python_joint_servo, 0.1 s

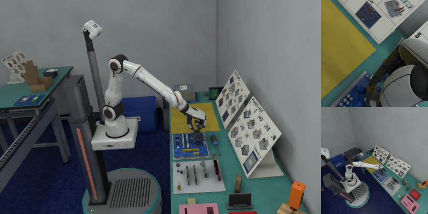R joints 26 11 111 32 42 -84, 611 -150 53, 0 -1 -100, 96 29 0, 2, tips 21 48 177, 23 81 178, 9 63 99, -14 58 88, -31 58 80. Torso joints 429. Base. Camera 513 -1717 1048, -7 89 -46, 100 3 -9
arm.servo_j([0.450, 0.200, 1.937, 0.553, 0.738, -1.466])
arm.gripper.move(0.002)
arm.move_thumb(0.021, 0.048, 0.177)
arm.move_index(0.023, 0.081, 0.178)
arm.move_middle(0.009, 0.063, 0.099)
arm.move_ring(-0.014, 0.058, 0.088)
arm.move_little(-0.031, 0.058, 0.080)
torso.move(0.429)
base.move(0.000, 0.000, 0.000)

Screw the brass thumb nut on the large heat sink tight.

arm.servo_j([0.450, 0.199, 1.937, 0.551, 0.739, -1.463])
arm.gripper.move(0.000)
arm.move_thumb(0.023, 0.046, 0.177)
arm.move_index(0.023, 0.083, 0.178)
arm.move_middle(0.009, 0.063, 0.098)
